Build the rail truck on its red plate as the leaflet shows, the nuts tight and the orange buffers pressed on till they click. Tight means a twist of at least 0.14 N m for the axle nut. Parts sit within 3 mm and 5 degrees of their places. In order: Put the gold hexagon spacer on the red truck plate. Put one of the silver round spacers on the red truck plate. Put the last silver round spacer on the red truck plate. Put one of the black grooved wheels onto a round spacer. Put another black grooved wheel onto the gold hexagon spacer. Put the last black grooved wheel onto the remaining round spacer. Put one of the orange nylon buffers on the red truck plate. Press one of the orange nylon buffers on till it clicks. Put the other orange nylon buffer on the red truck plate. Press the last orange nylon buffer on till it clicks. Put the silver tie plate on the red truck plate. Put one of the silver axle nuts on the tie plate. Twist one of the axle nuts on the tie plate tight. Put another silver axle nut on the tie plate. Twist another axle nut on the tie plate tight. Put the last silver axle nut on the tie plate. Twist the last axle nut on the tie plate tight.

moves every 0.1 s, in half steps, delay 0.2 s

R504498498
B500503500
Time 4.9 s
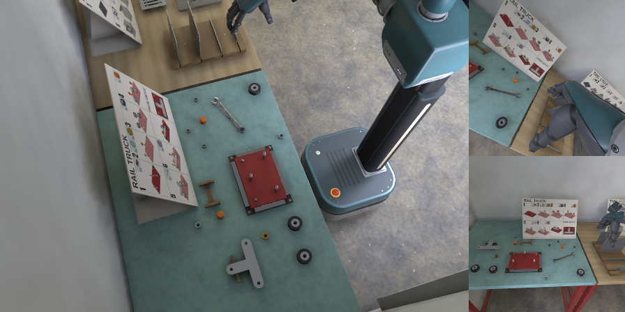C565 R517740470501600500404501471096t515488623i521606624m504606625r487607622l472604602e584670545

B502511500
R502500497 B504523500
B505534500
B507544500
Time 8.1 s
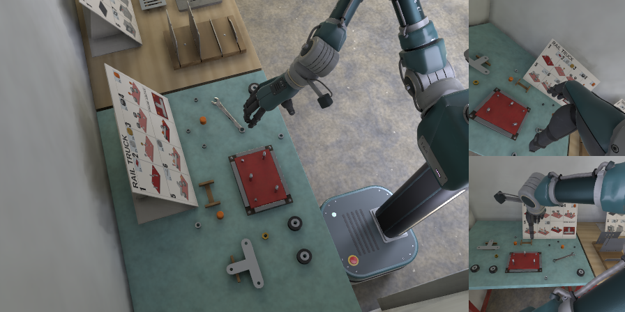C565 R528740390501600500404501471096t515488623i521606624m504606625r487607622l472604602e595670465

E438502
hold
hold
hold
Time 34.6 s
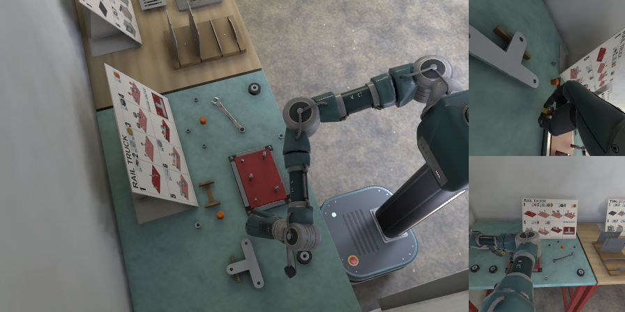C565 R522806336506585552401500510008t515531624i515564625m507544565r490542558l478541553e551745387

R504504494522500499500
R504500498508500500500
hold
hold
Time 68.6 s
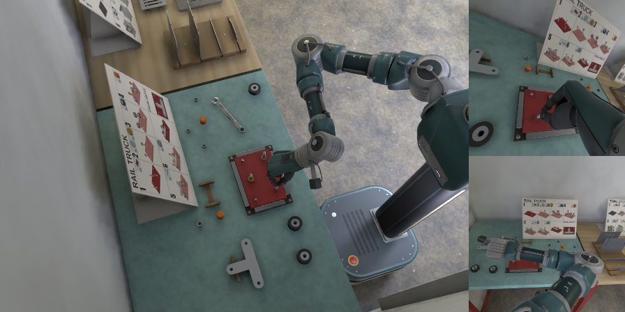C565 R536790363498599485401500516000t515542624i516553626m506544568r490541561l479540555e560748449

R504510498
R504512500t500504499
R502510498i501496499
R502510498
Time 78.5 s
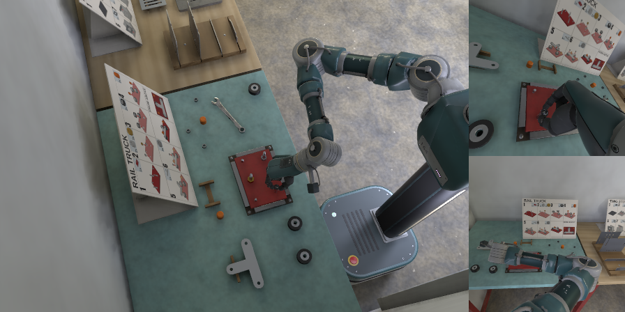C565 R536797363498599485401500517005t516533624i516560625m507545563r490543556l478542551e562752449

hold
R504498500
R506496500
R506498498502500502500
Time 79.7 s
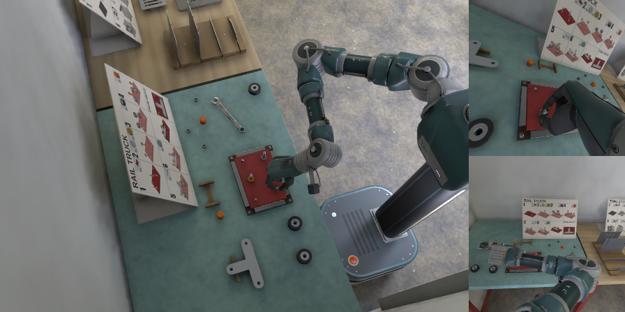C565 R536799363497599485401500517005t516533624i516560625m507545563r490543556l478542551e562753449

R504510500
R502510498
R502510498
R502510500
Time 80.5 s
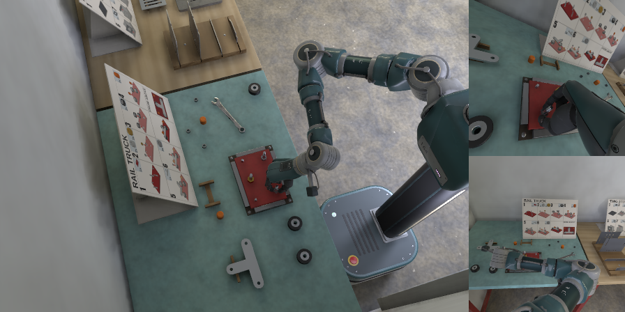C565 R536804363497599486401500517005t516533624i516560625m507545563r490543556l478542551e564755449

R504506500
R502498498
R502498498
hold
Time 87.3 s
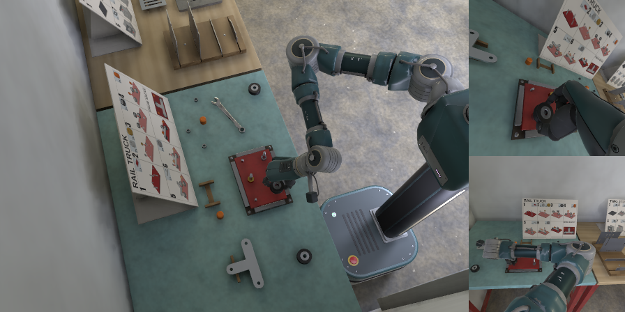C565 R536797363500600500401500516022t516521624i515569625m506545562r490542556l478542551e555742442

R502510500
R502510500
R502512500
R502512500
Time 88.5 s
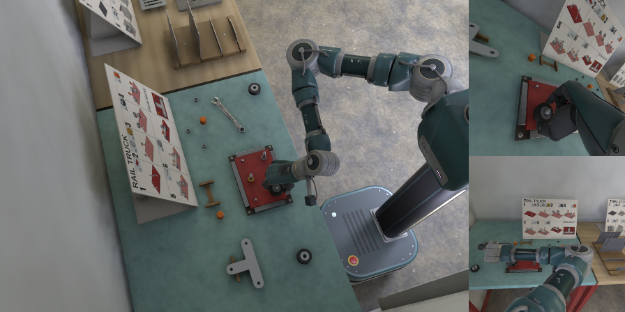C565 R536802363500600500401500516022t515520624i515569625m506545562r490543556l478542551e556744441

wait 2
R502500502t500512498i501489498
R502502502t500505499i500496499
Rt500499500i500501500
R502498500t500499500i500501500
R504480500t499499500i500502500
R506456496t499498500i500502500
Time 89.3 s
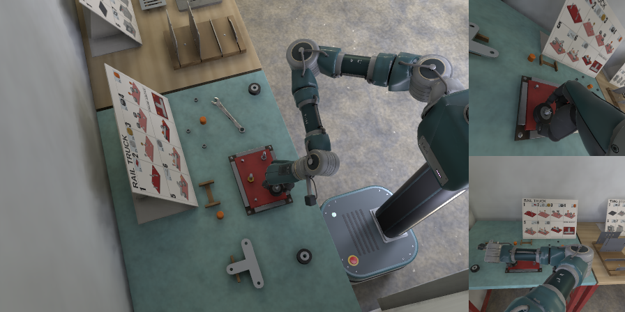C565 R535802363500600500401500516024t515518624i515570625m506545562r490543556l478542551e556744442

R509434482t499495500i500506500m500500501r500500501l500500501
R516426463t500489500i500514500m500499506r500499502
R525444437t500488500i500517499r500498506l501498505e473482435
R534474416t500494500i500510500m500500506r500499504l500499504e468478411
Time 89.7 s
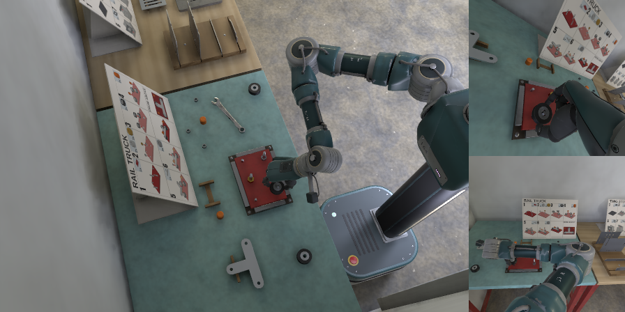C565 R536792361500600500401500516030t514515624i515575626m506545563r490543557l478542552e553740438

R537502406i500502500m500500506l500499502e469466397
R537516404m500500505r500498503l500500502e477460389
R537524406r500498504e487468389
R538526408m500500502e495476394
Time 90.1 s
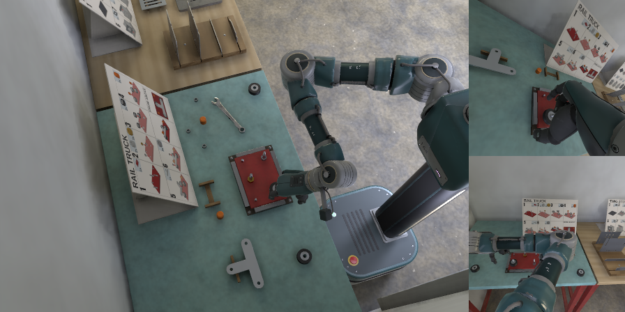C565 R543788344500600500401500516044t514506624i515587625m506544572r490541561l478540556e547734416

R538528408l500500502e505488394
R536528410r500501501e513504399
R532534422
R525538439
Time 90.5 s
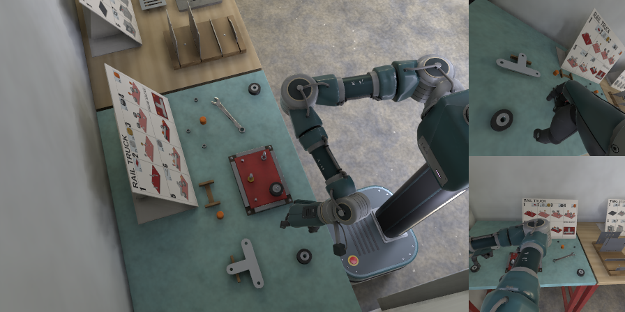C565 R550794324500600500401500516044t514507624i515586625m506544574r490539565l478540558e548731393

R516536463l501499501
R509530482
R504516494
hold
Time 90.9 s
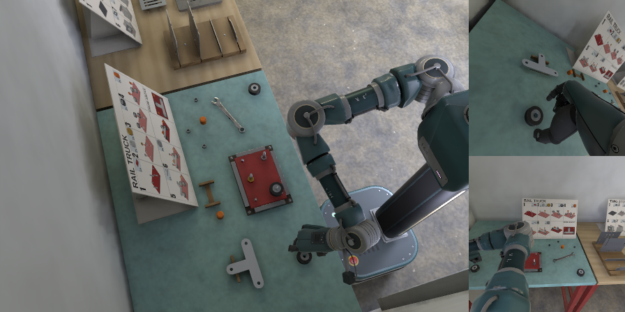C565 R555801313500600500401500516044t514507624i515586625m506544574r490540566l479539559e551737384

R502500500
hold
R502502500t500503500i500497500
R502518500t500505500i500495500
R500532500i500495500
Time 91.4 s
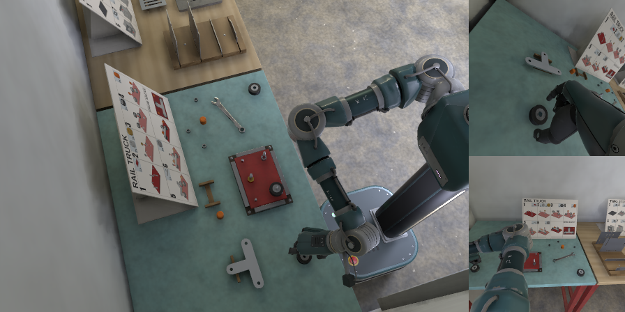C565 R555803312500600500401500516044t514507624i515586625m506544574r490540566l479539560e551738384

R502530500t500504500i500495500
R502518500t500504500i500495500
R502508500i500495500
Rt501504500i500495500
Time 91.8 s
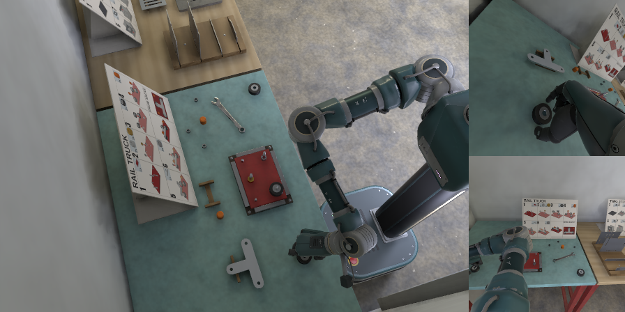C565 R555809312500600500401500516035t514512624i515580625m506544574r490540566l479539560e552741384

Rt501504500i500495500
Ri500495500
Rt500504500i500495500
Rt500504500i500494500
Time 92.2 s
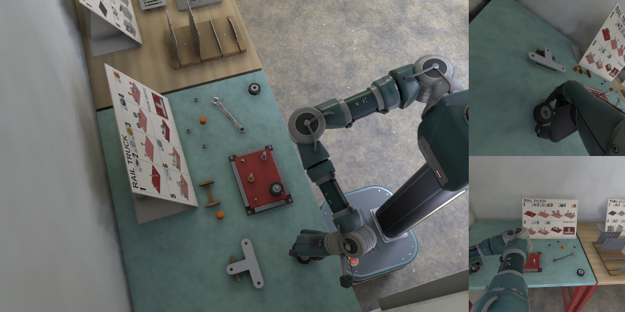C565 R555809312500600500401500516029t515516624i515575626m506544574r490540566l479539560e552741384

Rt500504500i500494500
Rt500504500i500493500
R502498500500500500500t500502500i501495499
R496486510t500508499i501490498m500500498r500500499l500500498e493484512
R487468525t501513497i502486496m500500497r500500497
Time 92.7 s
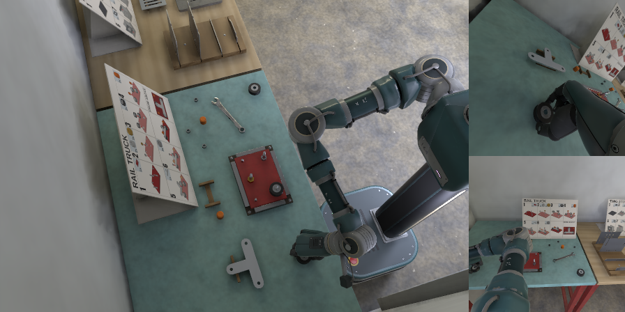C565 R555809312500600500401500516024t515519624i515572626m506544574r490540566l479539560e552741384

R470460549t501516497i502486497m500500497l501500497
R457464570t501516497i502485497m500500497r500500497
R448468585m500500497r500500497l501500497e481466595
R446472589m500500497e487462599
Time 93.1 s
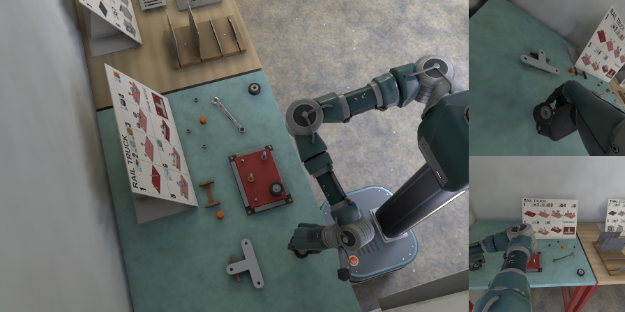C565 R550803320500600500401500516022t515520624i515570625m506544571r490540563l479539557e548736395

R444474591m500500497r500500497l500500498
R444474589t502515497m500500497r499500497l500500498
R444474589
R444474589m500500497r500501498l500501498e517474599
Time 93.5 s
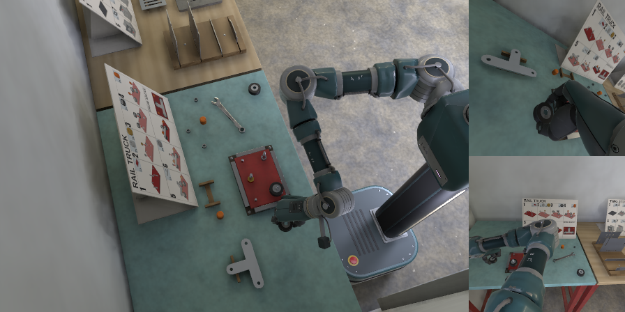C565 R538797339500600500401500516022t515520624i515570626m506544567r491540560l479539554e547729417

R444476591e523470595
R446476589
R452480580m500501498r499501499l500501499
R459486568
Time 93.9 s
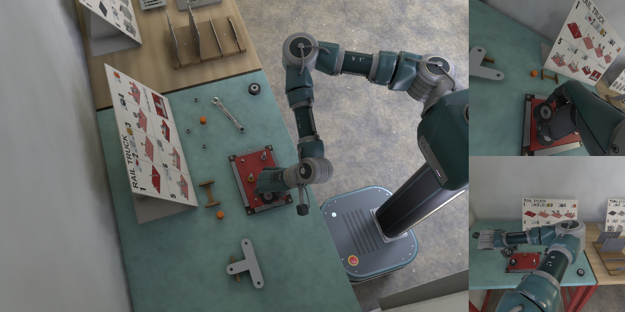C565 R525792359500600500401500516022t515520624i515570626m506544564r491541558l479540552e551723438

R470498547
R481506529r500501499l500501499
R494506510
R500502502
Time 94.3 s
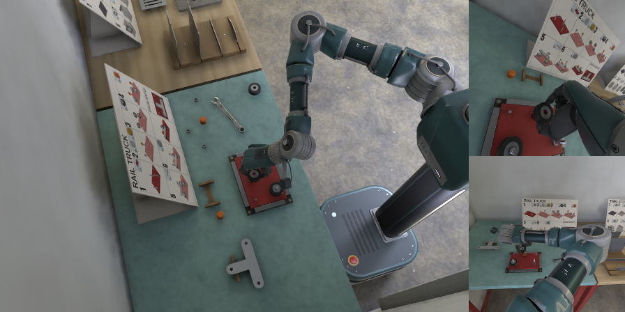C565 R517791372500600500401500516022t515520624i515570626m506545563r490541557l478541551e556723448

hold
hold
hold
R502502500
R502504498
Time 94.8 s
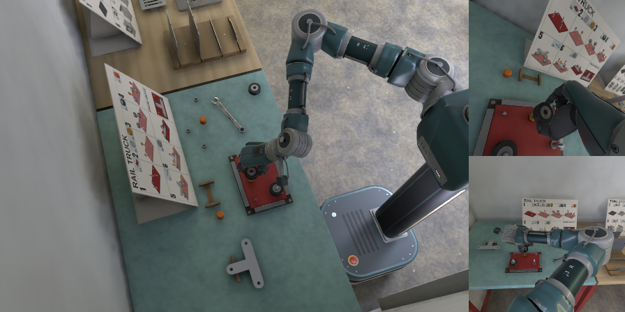C565 R516791373500600500401500516022t515520624i515570626m506545563r490542556l478542551e556723449

R502506498e498498494
R502508498
R502510500t503516497r500501500
R502510500
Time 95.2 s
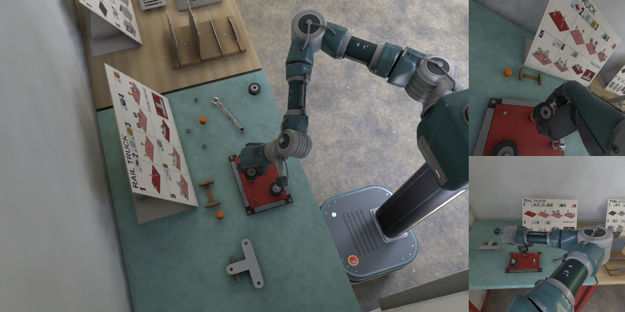C565 R516793373500600500401500516022t515520624i515570626m506545563r490542556l478542551e556723448

R502510500
R504510498
R504510498
R502508498
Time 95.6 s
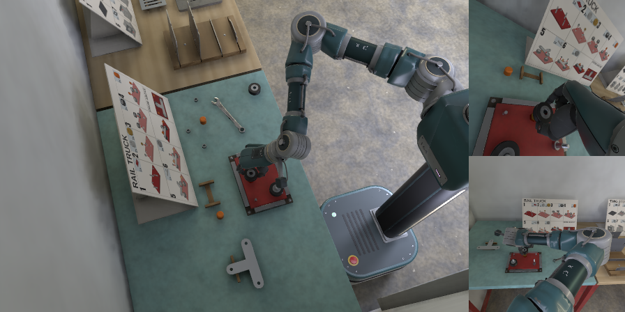C565 R516795373500600500401500516022t516520624i515570626m506545563r490543556l478542551e556725448

R502508500
R502508500
R502510500
R504510498
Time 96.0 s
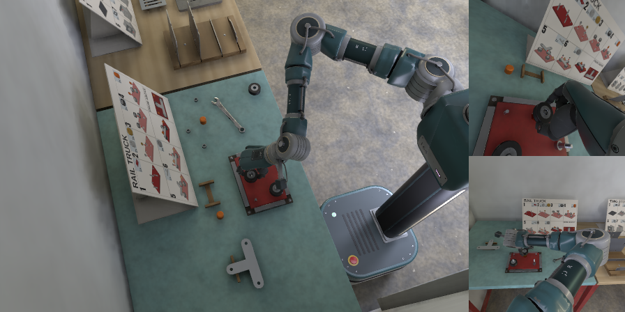C565 R516798373500600500401500516022t516520624i515570626m506545563r490543556l478542551e556726448

R504510498
R502510498
R502508498
R502508498
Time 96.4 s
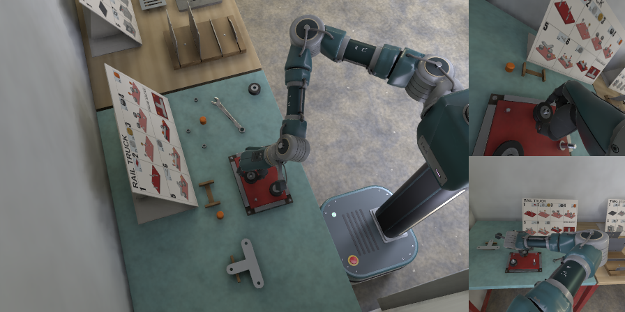C565 R516800373500600500401500516022t516520624i515570626m506545563r490543556l478542551e555727447

R502508498t500515497
R502506498
R502504500
R502504500
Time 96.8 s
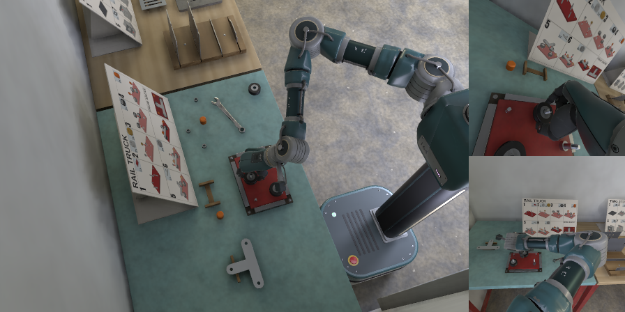C565 R516802373500600500401500516022t516520624i515570626m506545563r490543556l478542551e555728447

R502506500
R502498498
hold
hold
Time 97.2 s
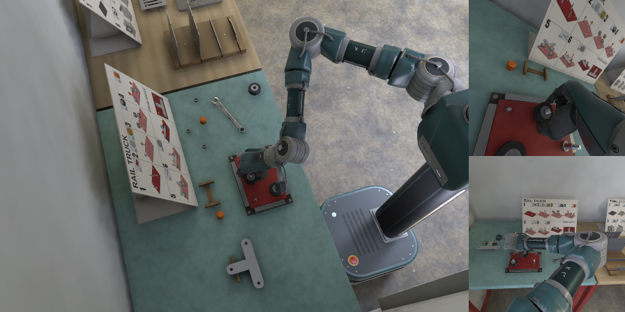C565 R516802373500600500401500516022t515520624i515570626m506545563r490543556l478542551e555728447

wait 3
R504500500t501509499i501491498
R504502500t500502500i500498500
Rt500499500i500501500
R502498500t500499500i500501500
R502480500t500498500i500502500
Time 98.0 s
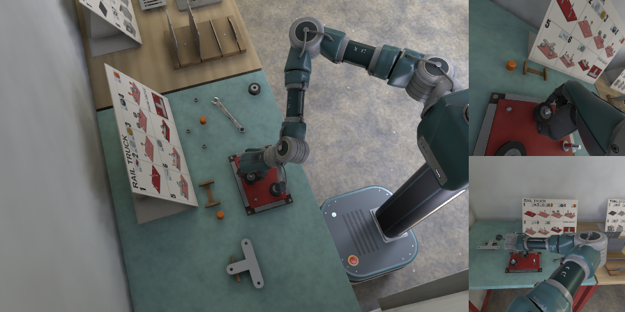C565 R516802373500600500401500516024t515519625i515571626m506545563r490543556l478542551e555728447

R502456502t500497500i500502500
R505432514t500493500i500509500m500499503r500499502l500499502
R506424534t500487499i500515499m500499506r500497504l500499503
R507438562t500490500r500498506l501498506
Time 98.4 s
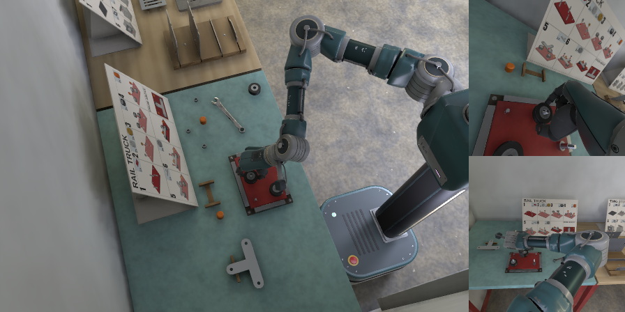C565 R516798373500600500401500516027t515517625i515573626m506545563r490543556l478542551e556727448

R508462584t500496500i500506500m500500506r500499504l500499504e554480573
R509490596m500500506l500500503e564490579
R509508600i500499500r500500502l500500502e570502575
R509514600m500500503
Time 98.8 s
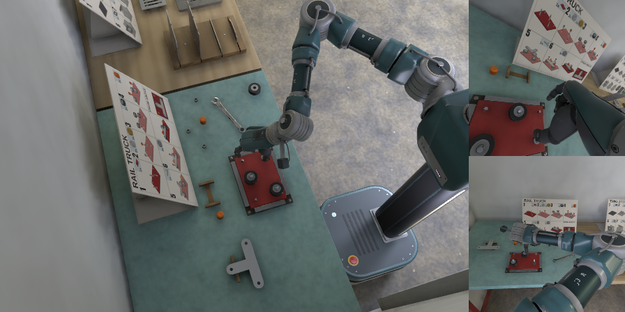C565 R517785388500600500401500516044t515506624i515587625m506543570r490540562l478540556e567721465

R509514600r500500502
R511516600r500500502l501500501
R511516600502500500500r500500502
R509516600r500500502l500500501
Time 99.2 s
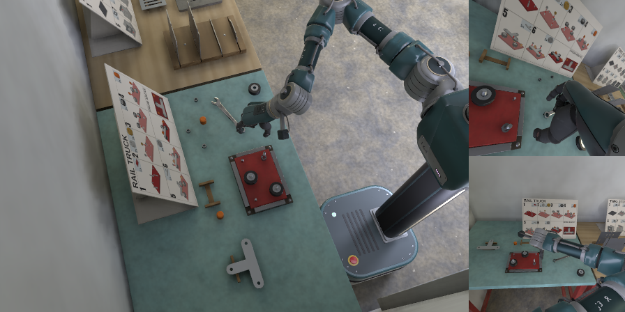C565 R519788410500600500401500516043t515507624i515586625m506543574r490540564l478540558e584723480

R509516600l500499501
R509516600
R509514600
R509516600
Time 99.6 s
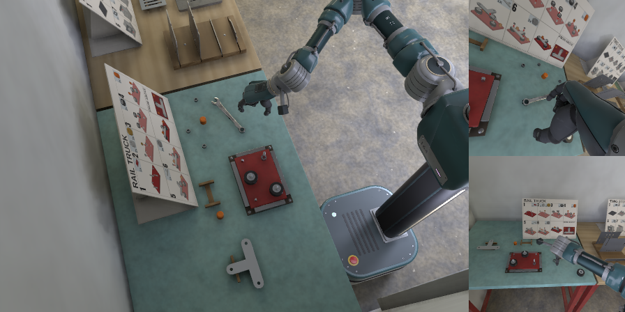C565 R520792432500600500401500516043t515507624i515586625m506543574r490540566l478539559e602724488

R509520598
R508526584e549502510
R507530568e532504504
R504530542e514502501
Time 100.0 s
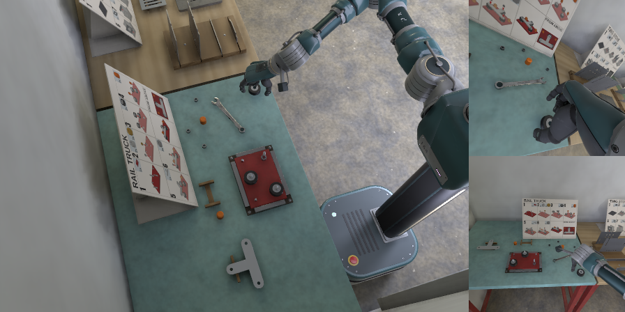C565 R522796453500600500401500516043t515507624i515586625m506543574r490540566l479539559e615724492

R503528518e502500500
R502516504
hold
hold
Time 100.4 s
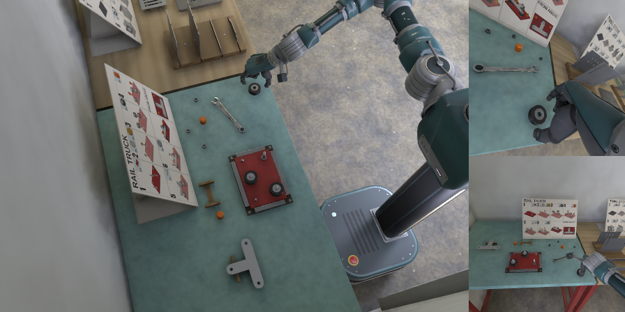C565 R522803461500600500401500516043t515507624i515586625m506543574r490540566l479539559e616725492

R502518498t500502500i500497500
R500534498t500504500i500495500
R498532498t500504500i500495500
R500518498t500504500i500495500
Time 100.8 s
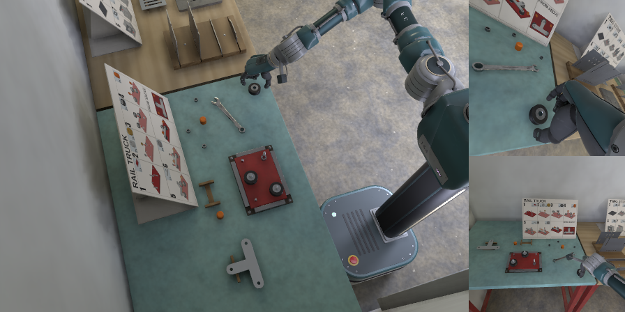C565 R522805461500600500401500516041t515508624i515585625m506543574r490540566l479539559e614725492

R504508498t500504500i500495500
R504500498500500500500i500495500
Rt500504500i500495500
Rt500504500i500495500
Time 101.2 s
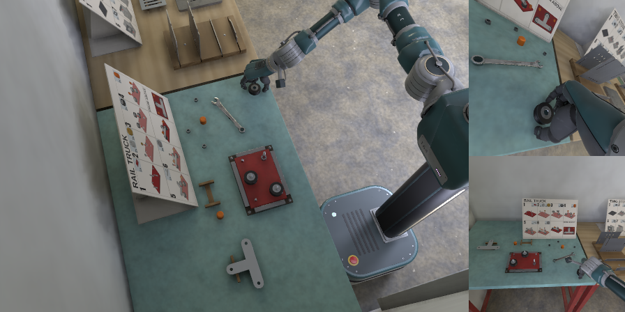C565 R522809461500600500401500516034t515512624i515578625m506543574r490540566l479539559e613725492

Rt500504500i500495500
Rt500504500i500495500
Rt500504500i500495500
Rt500505500i500495500
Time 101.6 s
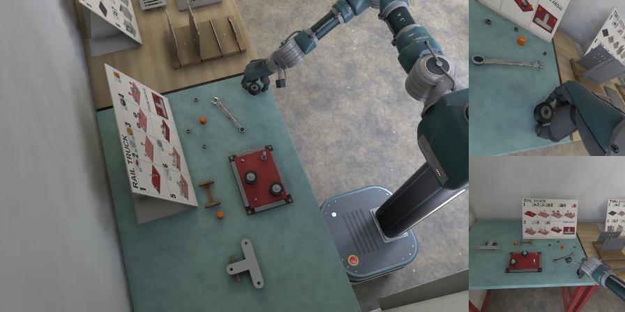C565 R522809461500600500401500516028t515516624i515574625m506543574r490540566l479539559e613725492

Rt500505500i500494500
R502498498t500501500i500499500
R503484486t500505499i501494499r500500499
R505466470t501510498i502488497m500500497r500500497l501501498
